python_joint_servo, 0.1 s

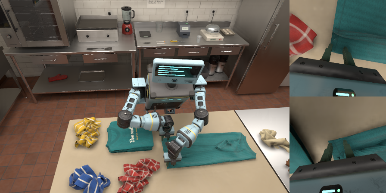R joints 128 25 -101 122 89 -79 96, 388 -63 838, 2 1 -100, -1 100 1, 34. L joints 125 -10 -103 46 -78 82 -125, 598 -68 840, 0 0 -100, 0 100 0, 34. Torso joints 339. Base. Camera 1173 -344 2004, -74 10 -67, 11 99 3
right.servo_j([2.239, 0.444, -1.769, 2.135, 1.561, -1.386, 1.675])
right.gripper.move(0.034)
left.servo_j([2.180, -0.173, -1.799, 0.808, -1.367, 1.436, -2.183])
left.gripper.move(0.034)
torso.move(0.339)
base.move(0.000, 0.000, 0.000)

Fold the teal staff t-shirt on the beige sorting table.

right.servo_j([2.236, 0.443, -1.772, 2.133, 1.557, -1.384, 1.674])
left.servo_j([2.176, -0.174, -1.800, 0.805, -1.369, 1.433, -2.184])
